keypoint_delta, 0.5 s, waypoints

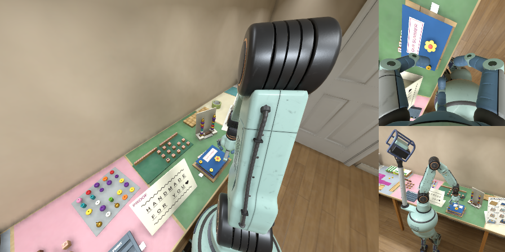R 204 586 417, 1 100 5, 61 3 -79, 51, tips 0 -33 134, 29 17 134, -29 16 134. Base. Camera 741, 0 67 74, 100 0 0

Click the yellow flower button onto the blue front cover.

R514474486498501503503500495t500500500i500500500m500500500 B500500500
